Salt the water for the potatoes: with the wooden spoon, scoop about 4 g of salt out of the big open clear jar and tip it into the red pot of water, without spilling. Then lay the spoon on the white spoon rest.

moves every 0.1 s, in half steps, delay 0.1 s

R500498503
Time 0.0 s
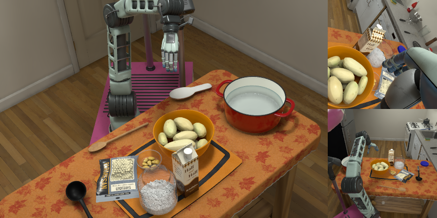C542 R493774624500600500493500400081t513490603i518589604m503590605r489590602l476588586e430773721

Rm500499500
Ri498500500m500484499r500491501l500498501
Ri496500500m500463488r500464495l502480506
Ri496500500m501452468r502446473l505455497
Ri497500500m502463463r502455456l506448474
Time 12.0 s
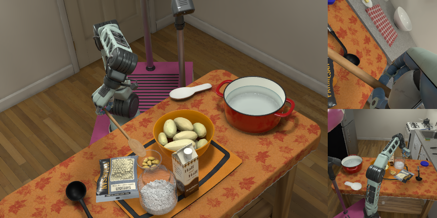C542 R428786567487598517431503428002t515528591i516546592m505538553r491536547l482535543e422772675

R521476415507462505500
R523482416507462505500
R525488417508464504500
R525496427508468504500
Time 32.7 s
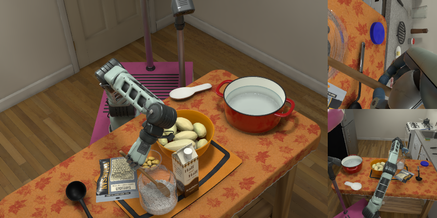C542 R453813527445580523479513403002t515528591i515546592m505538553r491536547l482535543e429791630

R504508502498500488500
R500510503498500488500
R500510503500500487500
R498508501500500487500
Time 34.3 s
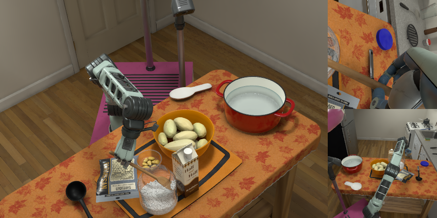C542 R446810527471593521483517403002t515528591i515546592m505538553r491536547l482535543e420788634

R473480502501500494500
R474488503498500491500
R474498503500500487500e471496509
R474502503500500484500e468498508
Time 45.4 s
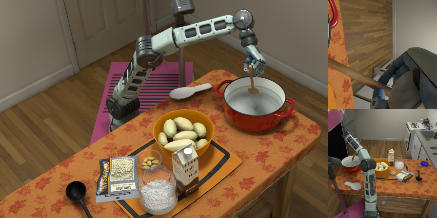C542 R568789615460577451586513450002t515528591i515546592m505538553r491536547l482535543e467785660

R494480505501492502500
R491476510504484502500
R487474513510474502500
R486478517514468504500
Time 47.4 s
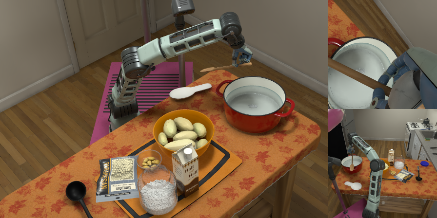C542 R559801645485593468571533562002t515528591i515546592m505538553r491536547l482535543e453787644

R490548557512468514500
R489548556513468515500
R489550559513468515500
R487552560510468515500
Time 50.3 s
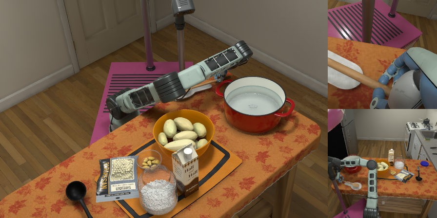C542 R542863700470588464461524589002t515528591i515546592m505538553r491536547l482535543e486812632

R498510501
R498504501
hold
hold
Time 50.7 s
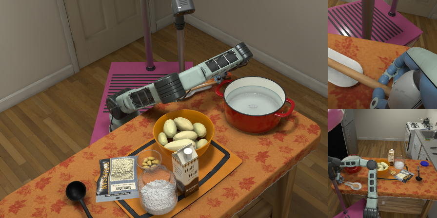C542 R542865700470588464461524589002t515528591i515546592m505538553r491536547l482535543e487813632

Rt502515492i504485488
Rt500505498i501494497
Rt500499500i500501500
R498500501t500498500i500502500
Rt500497500i499504500
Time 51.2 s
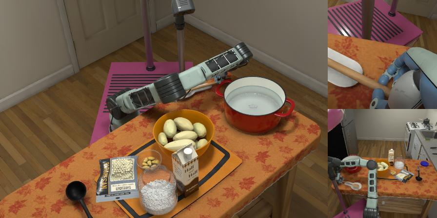C542 R542865700470588464461524589003t515527591i515547593m505538553r491536547l482535543e487813632

Rt500496500i499504500
Rt500493500i499510499m500499504r500499503l500499503
Rt499497500i499508499m500500505
Rt500499500m500500505r500498506l501498505
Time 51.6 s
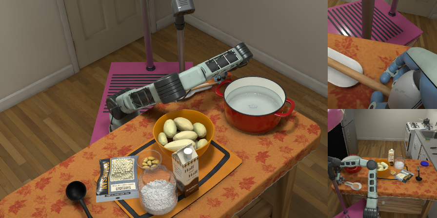C542 R542865700470588464461524589012t515521591i515554592m505537554r491535548l481535544e487813632

Ri500501500m500500505l500500503
R498496501t499496500i499504500m500500504r500500503
R497488503t497488501i498512500m500499504r500500503l500500501
R497476503t499495501i499504500l500500501
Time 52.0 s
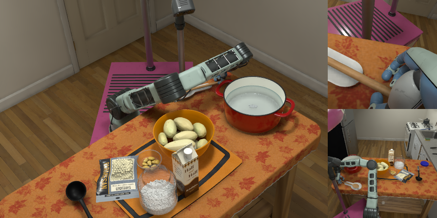C542 R542865700470588464461524589016t514520591i514559592m505537560r491534553l481534547e487813632

R498462501t499492500i499508500
R501448502t500491505i499510507l501500501
R500428503t500490506
R497412503i500508506e490478519
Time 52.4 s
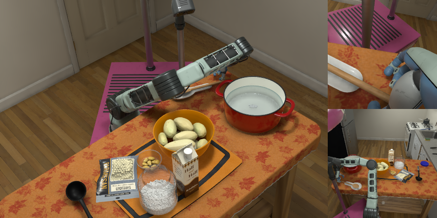C542 R542855700470588464461524589033t513508594i512571596m505536562r491534555l482534549e485810634

R498416501t500496503l500500501
R498424501
R497444503l500499501
R498468501
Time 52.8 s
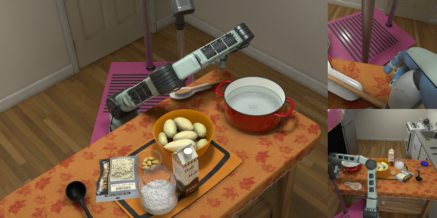C542 R542838700470588464461523589041t513503598i513576599m505536562r491534555l482534550e483805638

R500484503
hold
hold
hold
hold
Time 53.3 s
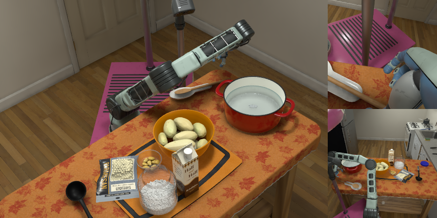C542 R542835701470588464461524589041t513503599i513576599m505536562r491534555l482533550e483804640

hold
R500500503
hold
hold
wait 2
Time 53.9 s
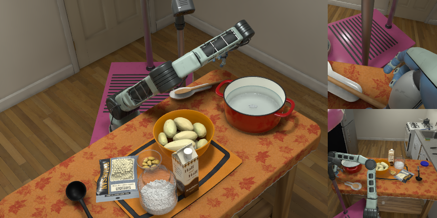C542 R542835701470588464461524589041t513503599i513576599m505536562r491534555l482533550e483804640

hold
hold
hold
hold
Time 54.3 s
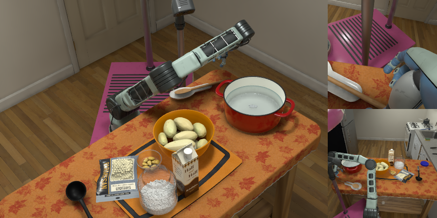C542 R542835701470588464461524589041t513503599i513576599m505536562r491534555l482533550e483804640

done
